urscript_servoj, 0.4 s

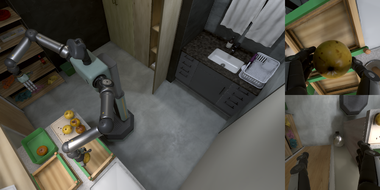R joints -37 126 27 98 -71 26 32, 505 -452 1213, 0 0 -100, 0 100 0, 126, tips 0 -75 145, 23 74 147, 0 74 147, -23 74 147. L joints 113 57 -128 91 -71 13 6, 535 424 1100, -1 -2 -100, 43 90 -2, 93, tips 0 55 145, 23 -51 146, 0 -55 146, -23 -49 147. Torso joints 917. Base. Camera 367 916 2427, -38 -37 -85, -70 71 0
servoj([-0.6435, 2.1993, 0.4796, 1.7140, -1.2311, 0.4468, 0.5659]) # right
rq_move(0) # right
set_thumb([0.000, -0.075, 0.145]) # right
set_index([0.023, 0.074, 0.147]) # right
set_middle([0.000, 0.074, 0.147]) # right
set_ring([-0.023, 0.074, 0.147]) # right
servoj([1.9655, 0.9907, -2.2365, 1.5839, -1.2322, 0.2292, 0.1097]) # left
rq_move(68) # left
set_thumb([0.000, 0.055, 0.145]) # left
set_index([0.023, -0.051, 0.146]) # left
set_middle([0.000, -0.055, 0.146]) # left
set_ring([-0.023, -0.049, 0.147]) # left
set_torso([0.917])
set_base([0.000, 0.000, 0.0000])

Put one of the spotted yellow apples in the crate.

servoj([-0.6465, 2.1987, 0.4789, 1.7132, -1.2285, 0.4448, 0.5656]) # right
servoj([1.7448, 1.0056, -2.1819, 1.4343, -1.1203, 0.1696, -0.0119]) # left
rq_move(97) # left
set_thumb([0.000, 0.043, 0.145]) # left
set_index([0.023, -0.045, 0.147]) # left
set_middle([0.000, -0.048, 0.147]) # left
set_ring([-0.023, -0.041, 0.147]) # left
set_torso([0.918])
